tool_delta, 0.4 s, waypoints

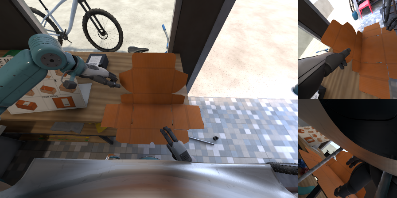R 78 524 122, -37 65 67, -31 -76 56, 78, tips 15 1 124, 21 93 126, 4 93 126. L -199 388 294, -12 99 -12, -71 -17 -68, 0, tips 66 -94 81, 23 -81 107, 5 -84 111. Base. Head 1 57. Camera 593, 0 84 54, 100 0 0

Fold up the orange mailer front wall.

R500500500500500500501t500500500i500500500m500500500 L500500500500500500596t456604543i498478519m499478514
